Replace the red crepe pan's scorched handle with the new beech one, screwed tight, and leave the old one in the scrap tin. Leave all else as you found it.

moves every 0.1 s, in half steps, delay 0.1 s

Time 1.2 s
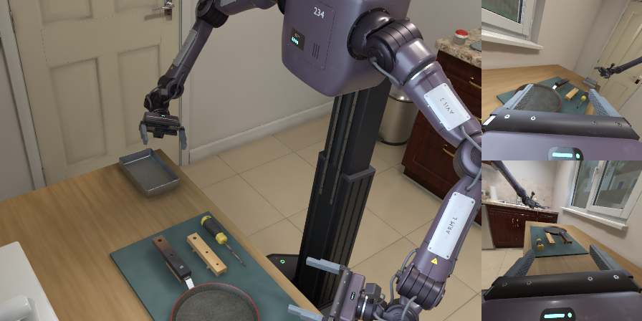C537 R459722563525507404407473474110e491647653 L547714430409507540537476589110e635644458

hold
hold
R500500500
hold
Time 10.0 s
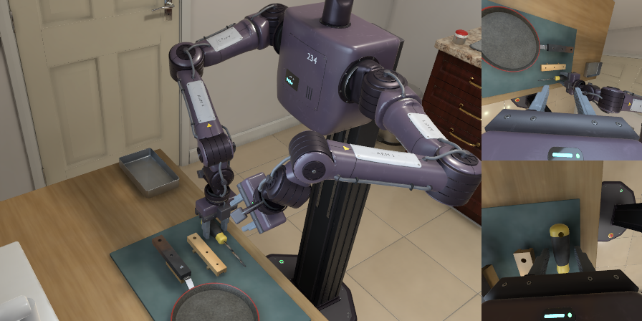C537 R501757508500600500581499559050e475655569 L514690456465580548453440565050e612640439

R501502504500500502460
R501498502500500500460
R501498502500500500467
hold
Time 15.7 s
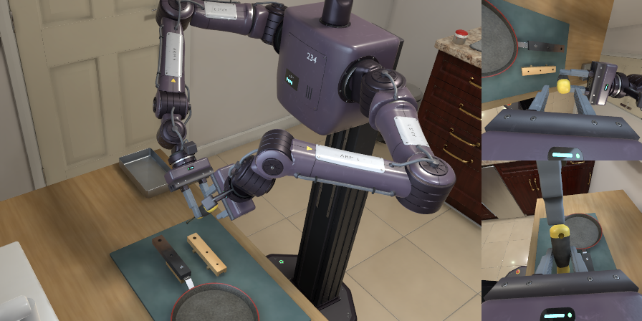C537 R495714481546564438419501441032e465628590 L499701475465580548452441565050e599644437

L483534525
L489526520
L495516513500500500460
L498506508500500500460
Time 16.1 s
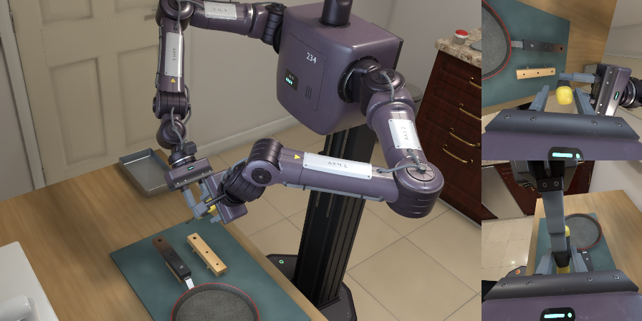C537 R495714481546564438419501441032e465628590 L496708479465580548452441565050e595648437

L501500504500498500460
hold
hold
L501500502498500500464
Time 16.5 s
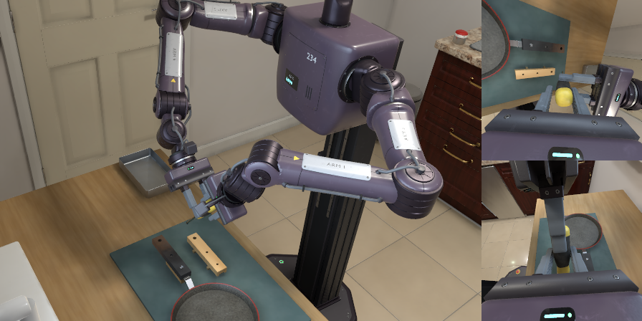C537 R495714481546564438419501441032e465628590 L496708480464580548452440564030e595648437

L502502499498500500500
hold
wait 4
R499496504500498500522
hold
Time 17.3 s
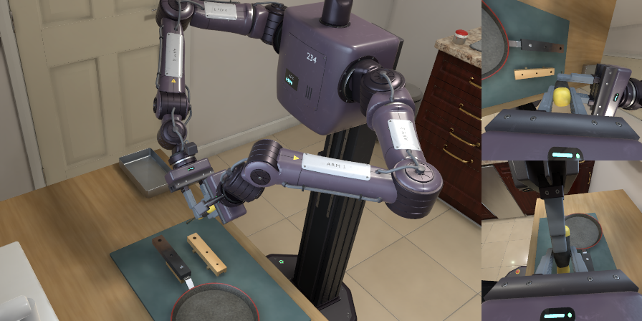C537 R495714480545564438419501441032e465628590 L496708480464580548453440564029e595648437

hold
hold
hold
hold
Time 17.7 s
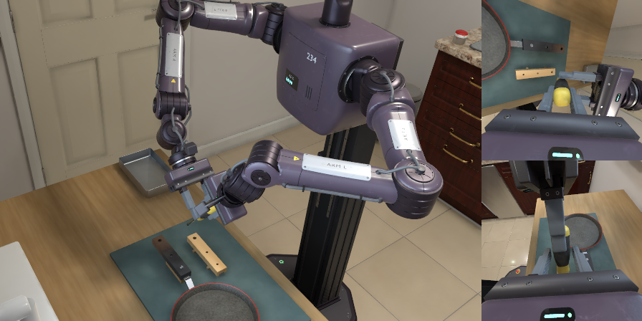C537 R495714480546564438419501441049e465628590 L496709480465580548452441565029e595648437

hold
hold
R498494508
R492486515
R483478525e494496530 L500494502498500500500
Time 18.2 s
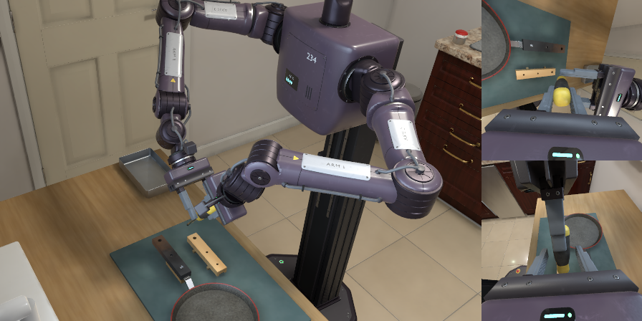C537 R495713481546564439420501441054e465627590 L496709480465581548452441565029e595648437

R473472534e491496541 L495488497493502496500e478488498
R462478534 L489478487485504492500
R458498526 L482468475479506486500
R457516516 L475464467475510483500e418458506
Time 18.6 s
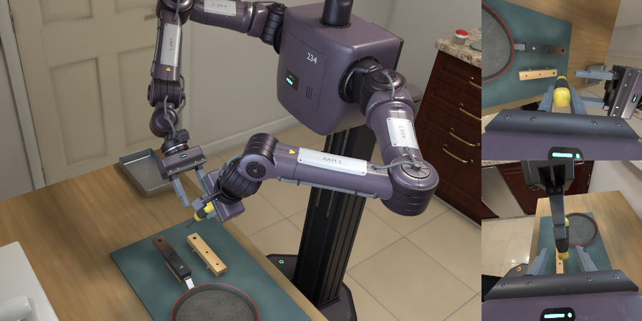C537 R489708487546564438419500441054e464625598 L495706478468584543452446569029e591646437

R457522507 L472462464471510482500e414440515
R457524507 L472464466468510481500e414424523
R456526509 L475468469468510481500e415418534
R459528508e498534493 L477476476470508482500e419428541
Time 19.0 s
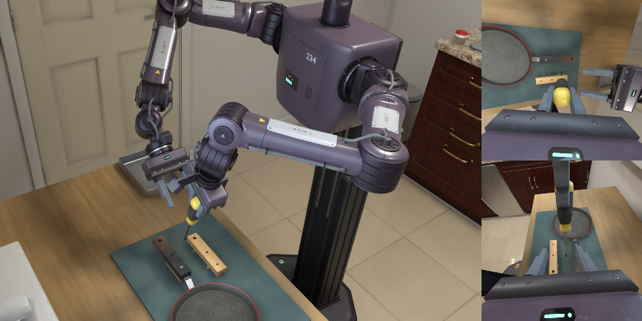C537 R480712488546564439420501441054e464628598 L489700471481594529451465580029e573633440

R464534503e497540489 L479490484473508485500e429444544
R473548493501502502500 L481506493478508488500e438462542
R486566482503502503500 L484520498482506491500e444474539
R496576474503500503500 L489522501487504493500e459482533
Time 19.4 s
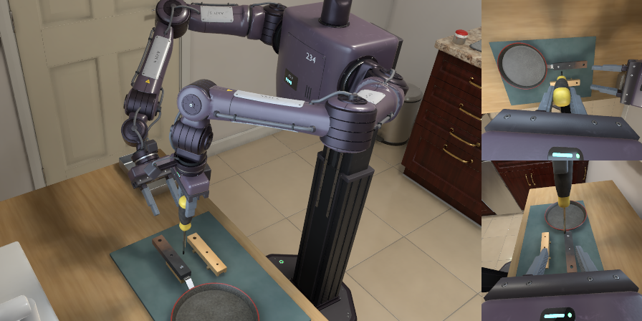C537 R470722489545565439419501441054e463635596 L483697466496600507454492589029e559620449

R501580471503500505500 L495514503491502496500e469490525
R502568476503502505500 L500506502e482496514
R504546485503502503500
R502524492
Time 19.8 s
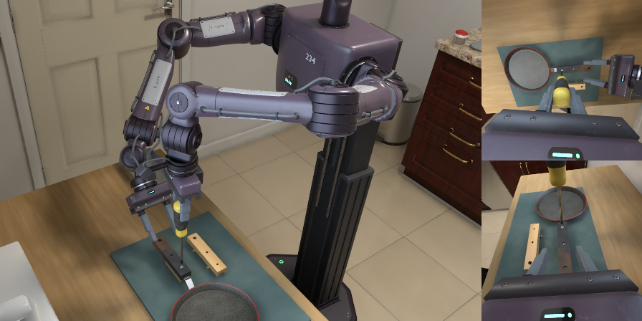C537 R469739483544567441419501441054e466646585 L481701465500600500456500590029e553617453

R502508499
hold
hold
hold
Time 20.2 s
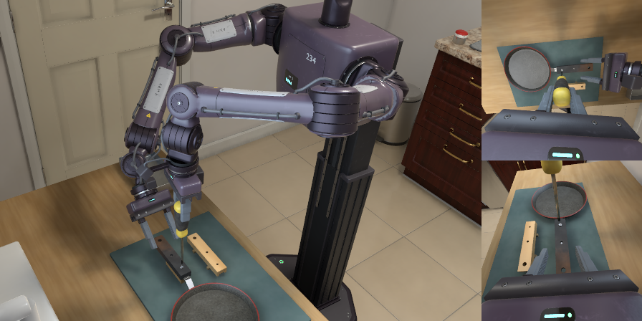C537 R469742481543568441419501441054e467649583 L481701465500600500456500590029e553617453

L501498502
hold
hold
R505506497 L501500504500544500500e491468520
R509512490 L501502504500588500500e488450530
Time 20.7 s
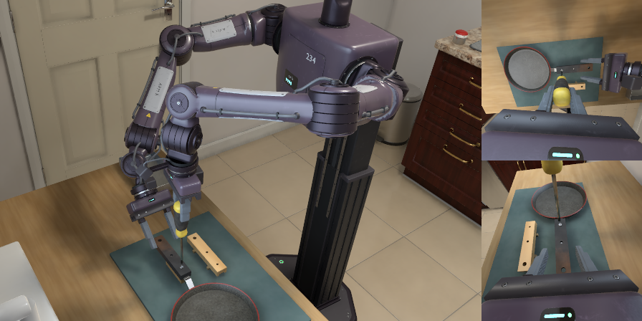C537 R469742481543568441419501441054e467649583 L481701466500600500460500592029e553617453

R517520484 L501500502498600500500
R519526476 L503502503500600500500
R518526480 L503502503500600500500
R512516486 L504502501500600500500e494494509
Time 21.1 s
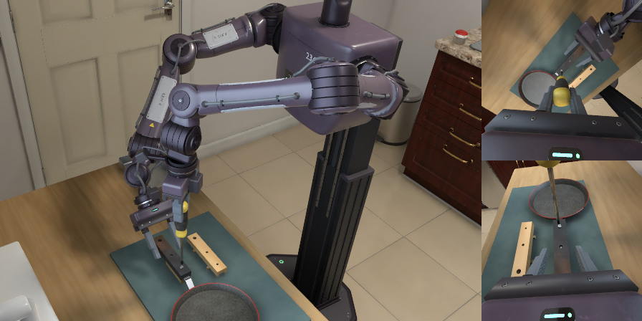C537 R472748477544568441419501441054e470653578 L481702466500600500535500594029e552609458

R507506496 L503500503500602500500e495502503
R504500501500500502460 L503500505500594500500
R501498502500500500460 L503500505500558500500e493506502
R501496504500500500460
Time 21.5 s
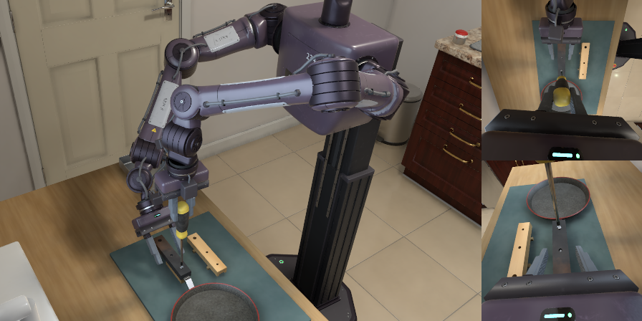C537 R474749475543568441419500441054e471655576 L481703466500600500588500548029e552607459

R501498502500500500460 L502498500500502500500
R501498502500500500462
hold
hold
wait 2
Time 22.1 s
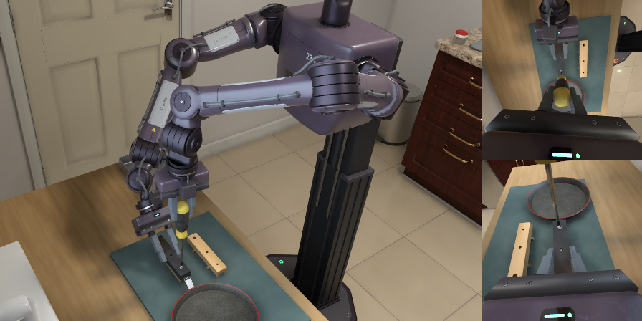C537 R473749475543568441419501441029e471655576 L481703466500600500590500545029e553608458

hold
L501508502
L501514502500492500500
L500510502500452500500
L501502502500406500500
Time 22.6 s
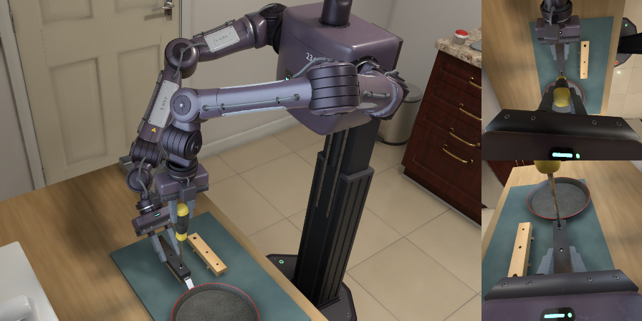C537 R473749475543568441419501441029e471655576 L481704466500600500586500551029e552609458

L502502500500386500500
L502502500502384500500
L502502500500384500500e495520497
L502502500500382500500e493508502
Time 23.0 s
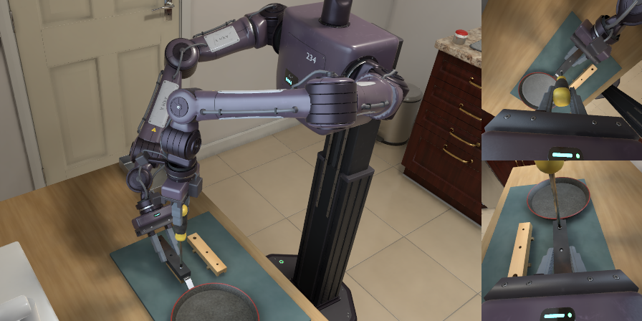C537 R473749475543568441419501441029e471655576 L480704466500600500519500598029e552614455

L502502500500382500500e493502504
L504502501500384500500e493506502
L504502501500384500500e495502505
L504502499502382500500e493502504
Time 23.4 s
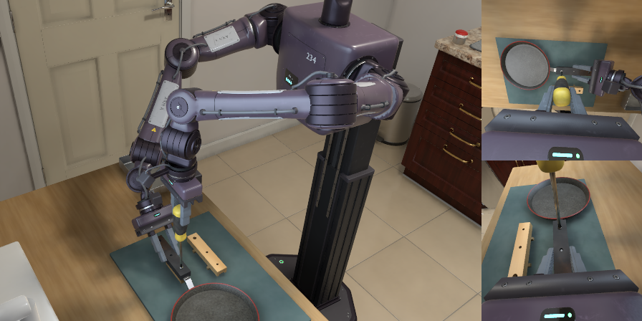C537 R473749475543568441419501441029e471655576 L480704465500600499435500576029e552615455

L504502501502382500500e493504502
L504502501500382498500e493504504
L503502503500384498500e493508502
L505502503500384500500e496506501
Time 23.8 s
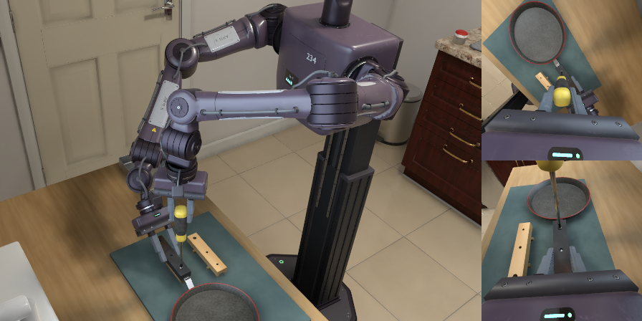C537 R474749475543568441419501441029e471655576 L481704465500600500400500497029e552614455

L505502503500382500500e496506501
L503502503502382500500e493504502
L503502503502382500500e493506502
L503502503502382500500e493504504
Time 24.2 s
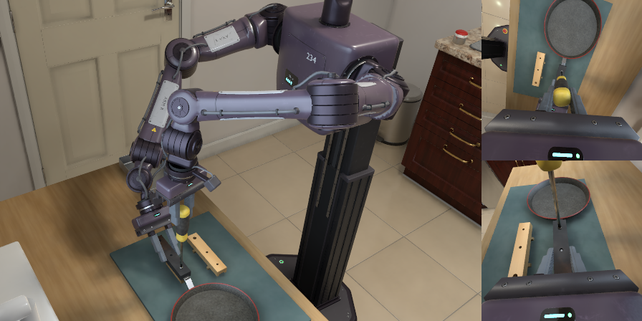C537 R473749475543568441419501441029e471655576 L481704465500600500440500420029e552614455

L503502503502382500500e495502503
L503502505500384500500e493504502
L503502505500384500500
L503500505500390500500e494510500
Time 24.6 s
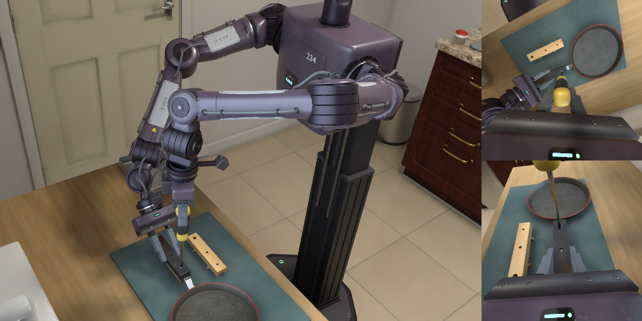C537 R473749475543568441419501441029e471655576 L481704466500600500525500403029e553614455

L503494503502432500500e496492507
L501486502502486500500
L501486502500544500500
L502494500500590500500
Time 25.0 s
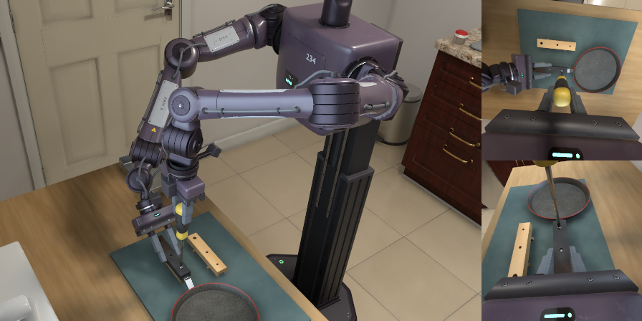C537 R473749475543568441419501441029e471655576 L481703466500600500556501417029e553614455

L502498500500610500500
L502496500498612500500
L501498502498612500500
L500498502500614500500
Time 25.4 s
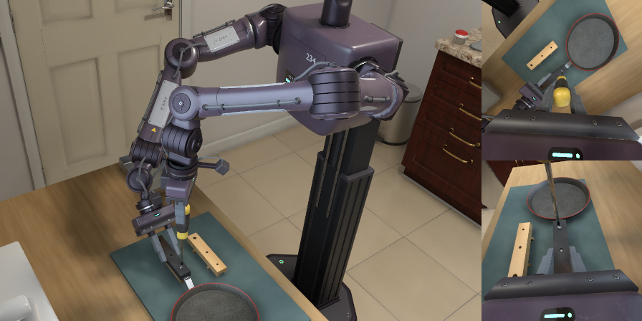C537 R473749475543568441419501441029e471655576 L481703465500600500487500401029e553610457

L502498500500614500500
L502496500500612502500e493500504
L501498502500612500500
L501500502500614500500e491504504
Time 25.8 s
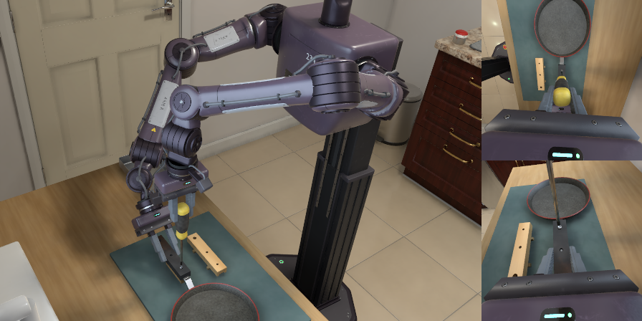C537 R473749475543568441419501441029e471655576 L481702465500600500410500456029e553607458

L500498502500614502500e492510500
L501498502500612500500
L501498504500612500500e490504506
L501498504500614500500e492510500
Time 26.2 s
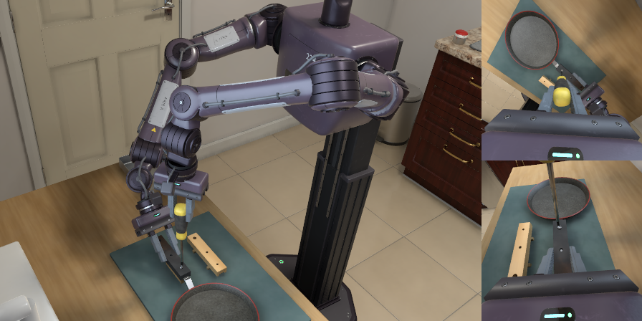C537 R473749475543568441419501441029e471655576 L481702465500600500408500540029e552607459

L501498502500614500500
L501498502500614502500e493504504
L501498504500614502500e494510499
L503498503500614500500e493506502
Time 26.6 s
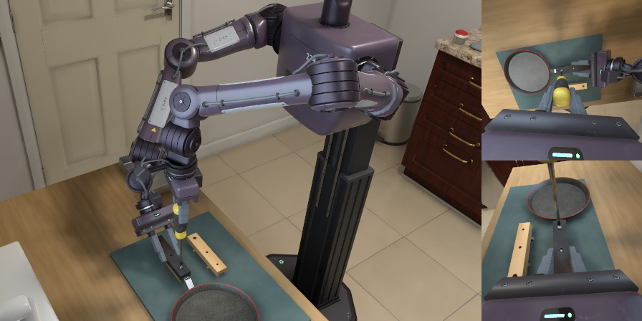C537 R473749475543568441419501441029e471655576 L480703466500600500473500596029e552607459

L503498503500612500500e493504504
L503498505500612500500e493502504
L503498505500614500500e493502504
L503498503500606500500e493504502
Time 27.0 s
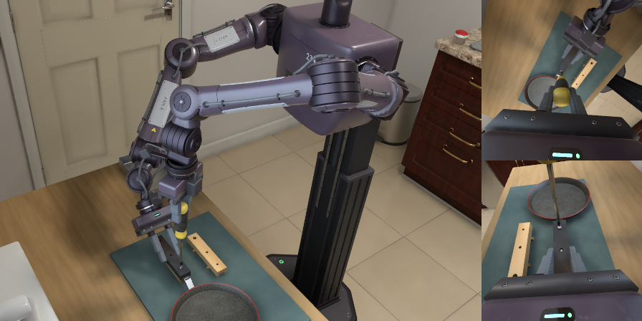C537 R473749475543568441419501441029e471655576 L481702466500600500556500583029e552607459

L503498503500564500500
L503498503500522500500
hold
hold
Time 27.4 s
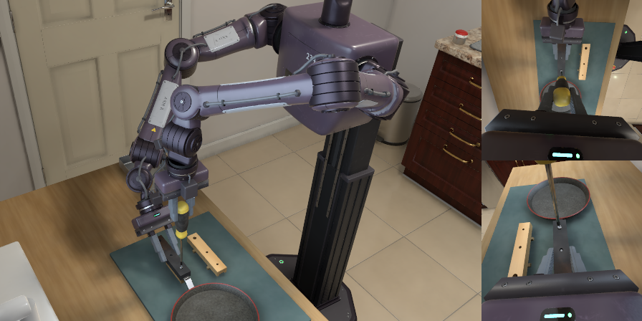C537 R473749475543568441419501441029e471655576 L481703466500600500584500554029e553607459

L500506500
L500512500500492500500
L502510500500452500500
L501502502500408500500
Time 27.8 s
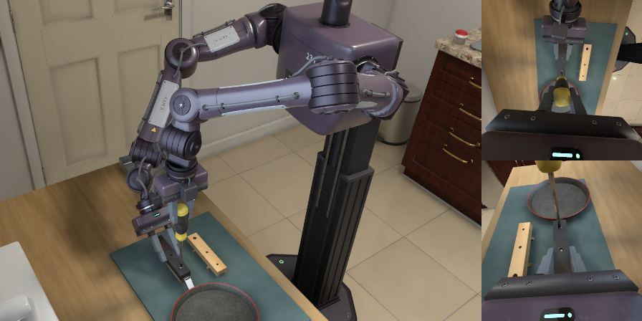C537 R473749475543568441419501441029e471655576 L481704466500600500580500561029e552608458

L502502500500390500500
L502502500500386500500
L502502499500386500500
L502502499500386500500e494510500
